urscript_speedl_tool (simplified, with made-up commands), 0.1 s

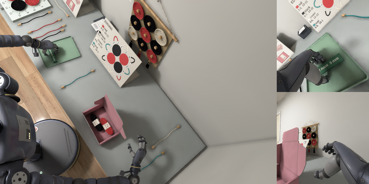R 183 1213 114, -23 44 87, 58 -66 48, 80, tips 16 0 124, 21 94 125, 4 95 126, -13 95 122, -27 92 108. L -435 1350 765, 0 100 0, -89 0 -46, 53, tips 15 -13 124, 21 -81 125, 4 -81 125, -13 -82 122, -27 -83 109. Camera 2169, 16 93 34, 99 -17 0

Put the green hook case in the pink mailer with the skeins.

right: speedl(in_tool([0.000, 0.000, 0.000, 0.00, 0.00, 0.00]), a=5)
right: rq_move(43)
right: set_thumb([0.000, 0.000, 0.000])
right: set_index([0.000, 0.000, 0.000])
right: set_middle([0.000, 0.000, 0.000])
right: set_ring([0.000, 0.000, 0.000])
right: set_little([0.000, 0.000, 0.000])
left: speedl(in_tool([0.000, 0.000, 0.000, 0.00, 0.00, 0.00]), a=5)
left: rq_move(136)
left: set_thumb([0.000, -0.030, 0.000])
left: set_index([0.000, 0.026, 0.000])
left: set_middle([0.000, 0.025, 0.000])
left: set_ring([0.000, 0.025, 0.000])
left: set_little([0.000, 0.025, 0.000])
